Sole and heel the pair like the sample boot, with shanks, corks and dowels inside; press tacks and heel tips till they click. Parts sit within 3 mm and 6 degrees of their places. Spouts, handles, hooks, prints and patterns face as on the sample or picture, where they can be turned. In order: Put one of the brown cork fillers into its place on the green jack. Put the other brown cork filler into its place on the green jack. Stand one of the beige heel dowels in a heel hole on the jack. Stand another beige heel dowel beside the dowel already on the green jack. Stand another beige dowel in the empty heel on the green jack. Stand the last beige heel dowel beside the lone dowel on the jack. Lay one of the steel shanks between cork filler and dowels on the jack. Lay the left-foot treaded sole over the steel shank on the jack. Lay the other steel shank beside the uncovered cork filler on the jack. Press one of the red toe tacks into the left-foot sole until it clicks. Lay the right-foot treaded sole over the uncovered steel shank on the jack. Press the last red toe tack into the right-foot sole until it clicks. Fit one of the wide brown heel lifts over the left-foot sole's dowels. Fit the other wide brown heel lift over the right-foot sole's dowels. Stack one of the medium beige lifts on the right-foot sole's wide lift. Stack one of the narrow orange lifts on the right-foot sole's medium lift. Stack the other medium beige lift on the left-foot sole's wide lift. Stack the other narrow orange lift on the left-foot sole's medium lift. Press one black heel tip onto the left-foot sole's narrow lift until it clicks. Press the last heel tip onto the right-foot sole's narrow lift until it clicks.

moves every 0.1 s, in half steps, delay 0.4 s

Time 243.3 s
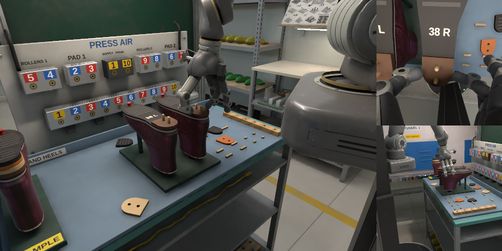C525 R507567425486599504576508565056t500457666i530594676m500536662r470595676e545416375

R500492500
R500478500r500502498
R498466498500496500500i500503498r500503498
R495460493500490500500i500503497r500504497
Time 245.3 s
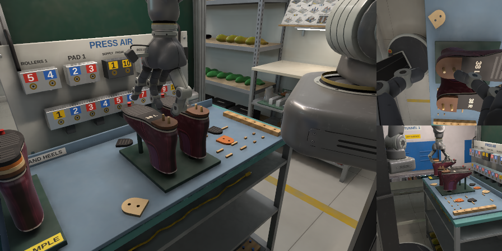C525 R483557397498600493433504574055t500460663i530624657m500538666r470622659e545415369

R468550459502424502500e450528496
R467552461502424502500
R469554461502426502500
R472556466502426502500
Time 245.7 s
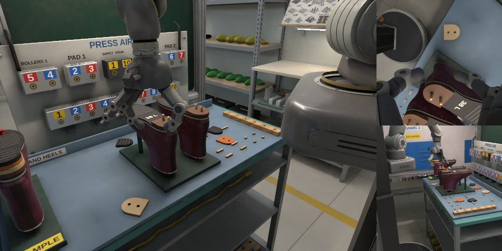C525 R476566387503600495403504525055t500460663i530624657m500538666r470622659e534420369

R474558468501426504500
R474560470501424504500
R476564477499426504500
R479568485499426504500
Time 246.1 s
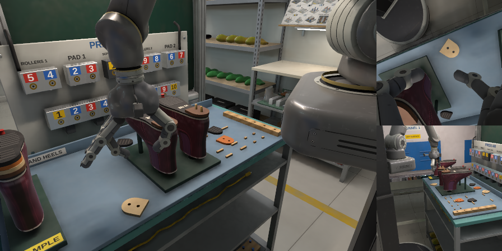C525 R469578378504600498406503466055t500460663i530624657m500538666r470622659e523427369

R484570497499434504500
R491568504499448504500
R498556508499464504500
R499538504499482504500
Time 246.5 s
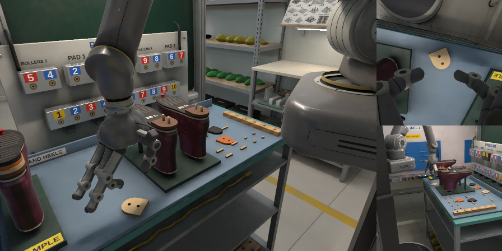C525 R463593372503600500441502420055t500460663i530624657m500538666r470622659e512436371

R502522502
hold
hold
R500498500
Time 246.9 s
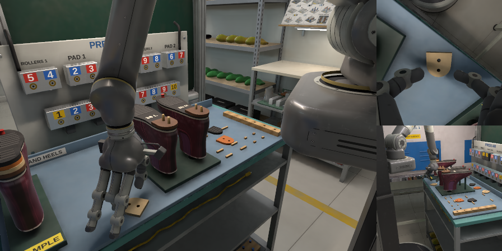C525 R461606373501600500473500404055t500460663i530624657m500538666r470622659e503447376

hold
R500506500
R500516500
R500522500
R500520500
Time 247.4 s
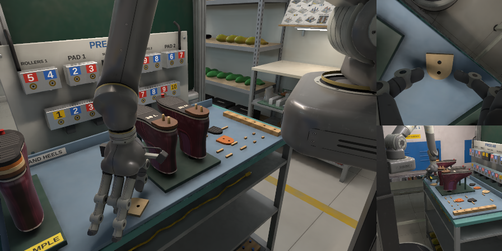C525 R461608373500600500474500404055t500460663i530624657m500538666r470622659e502449376

R500514500
R500508500
R500506500
hold
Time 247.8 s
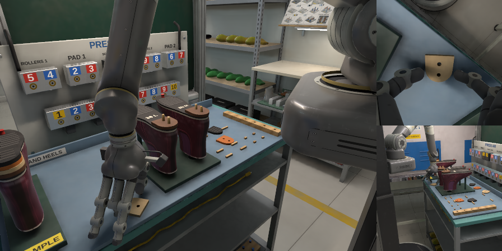C525 R461611373500600500474500404055t500460663i530624657m500538666r470622659e500451376

hold
Rt500502498m500496494r500502498
Rt500511495m500489494
Rt500506499i500498502m500493499r500501499
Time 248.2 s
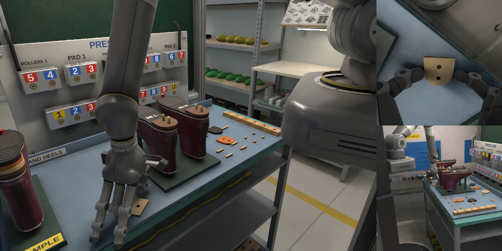C525 R461614373500600500474500404055t500460663i530624657m500538666r470622659e499453376

Rt500506498i500495505m500492500r500499501
Rt500500501i500494505m500497500r500499501
Ri500494505m500499500
Rt500501500i500498502
Ri500498501
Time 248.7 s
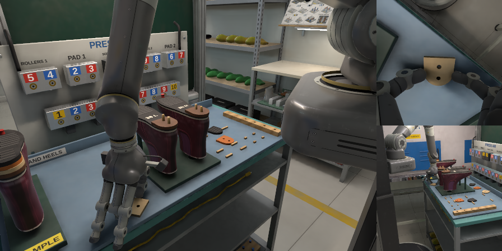C525 R461613373500600500474500404045t500465660i530624657m500533662r470621660e499453376

Rt500503498i500499501m500498499
hold
R500500500
R500498500i500501499
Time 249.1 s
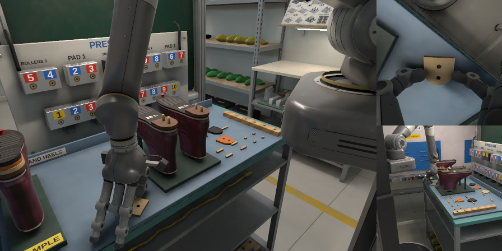C525 R461613373500600500474500404046t500463661i530617663m500533662r470620661e499453376

Rt500503498i500502498m500497498
R500498500i500501499m500495498
Rt500503498i500498501r500499501
Rt500504498i500496503m500493497
Ri500496503m500492497
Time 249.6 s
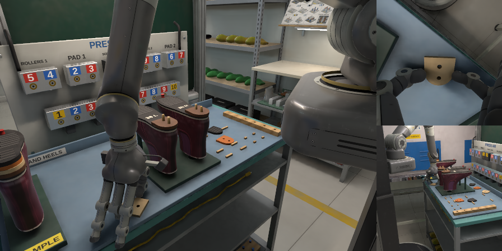C525 R461613373500600500474500404047t500464660i530618663m500534662r470620661e499453376

Rt500505498i500497502m500491497r500498501
Rt500506498i500497502
R500498500i500497502m500490496r500499501
R500496500t500507498m500489496r500495504
R502494500
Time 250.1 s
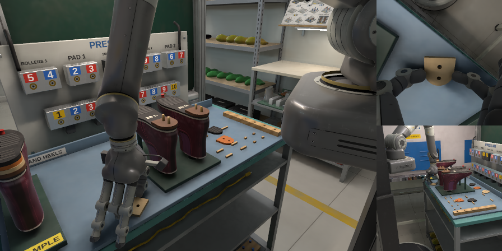C525 R461613373500600500474500404047t500464659i530615665m500534662r470619662e499453376

R502492500t500508497i500498502m500487495r500498501
R500484500500502500500i500497502m500486495r500499500
R500474498500504500500t500509496i500497502r500498501
R503462495500514500500m500485494r500495503
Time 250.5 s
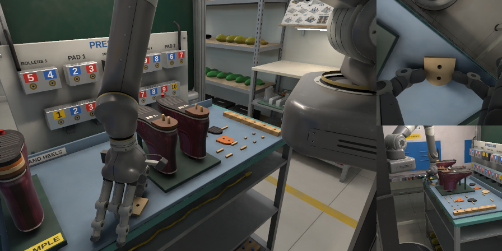C525 R461613373500600500474500404047t500464660i530612667m500534662r470615665e499452376

R506452493500526500500t500510496i500498501m500484494r500494504
R509438496500542500500
R516428499500558500500t500511496i500497501m500482493r500497502
R524424505500570498500
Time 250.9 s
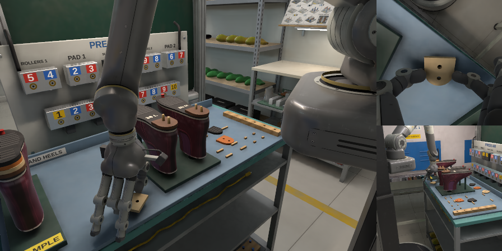C525 R461608373500600500471500404047t500464660i530609669m500534662r470612667e501449376

R527426510500574498500t500512495i500498501m500481492r500497501e553446470
R528432514498574500500e555452472
R529436518498574500500t500513495i500498502m500479491r500497501e556456477
R530438521500574498500e555460479
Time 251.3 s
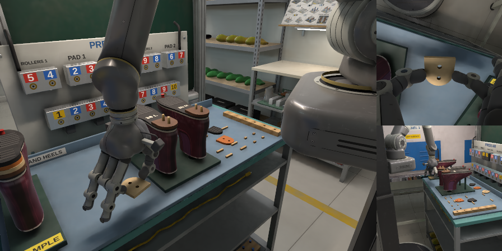C525 R464594372499600500437500422047t500464660i530606670m500534662r470607670e509439372

R530438523500576498500t500514494i500497502m500478490r500498502e553464480
R530442524500574498500
R531444527500574498500t500515493i500497501m500476489r500497502
R533448529500574498500
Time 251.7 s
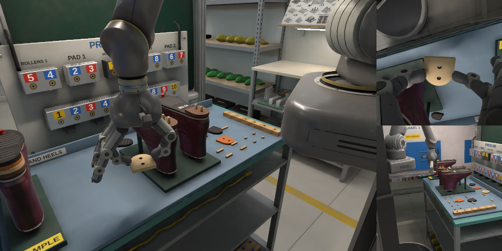C525 R471578376499600500405499470047t500464660i530605671m500534662r470603671e522427366

R532450533500574500500t500516493i500497501m500475488r500497501
R533456537500574500500
R534460542500576498500t500517492i500498501m500473487r500498501
R534468544500574498500
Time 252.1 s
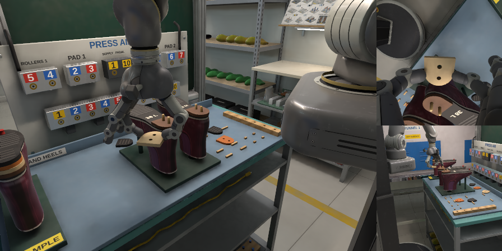C525 R478565381500600500404500528047t500464660i530601673m500534662r470601673e535419363

R533476548500574498500t500518492i500497502m500472486r500498501
R534480552500574498500
R533484556500574498500i500497501m500471486r500497501
R535488556500576500500
